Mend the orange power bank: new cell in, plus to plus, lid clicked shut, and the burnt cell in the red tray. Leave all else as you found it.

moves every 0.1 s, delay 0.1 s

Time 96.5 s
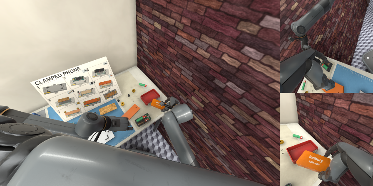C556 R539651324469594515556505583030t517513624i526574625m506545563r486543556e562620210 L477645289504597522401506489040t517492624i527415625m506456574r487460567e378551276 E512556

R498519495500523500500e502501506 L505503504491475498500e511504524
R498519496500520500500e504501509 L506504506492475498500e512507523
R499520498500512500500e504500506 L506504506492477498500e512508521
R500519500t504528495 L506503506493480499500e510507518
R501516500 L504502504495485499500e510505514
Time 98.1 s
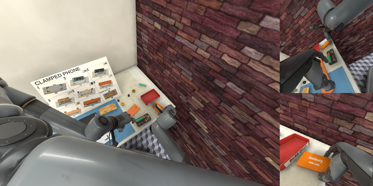C556 R538666322477594525582505557034t516511624i526576625m506545563r486543556e563620212 L481648292500600501427500432041t517493624i527414625m506456575r487460567e386555292 E512556

Rt501495500i501506500m500500502r500499502
Rt501492500i501511500m500499505r500499505
Rt501495500i501509500m500500506r500499506
Rt500498500m500500506r500499505
Rt500501500i500501500m500500506r500499505
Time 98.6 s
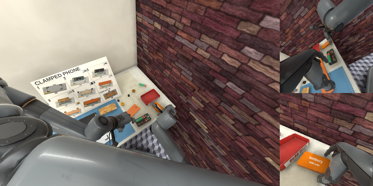C556 R538666322477594525582505557045t517504624i527586625m506544568r487542560e563620212 L481648292500600501427500432041t517493624i527414625m506456575r487460567e386555292 E512556

Rm500499505r500499504
R500498500r500499504 L501500501
R500488500 L503500501500501500500
R499477500500499500500m500500501 L505501502
R495469499500493501500 L507502503500502500500
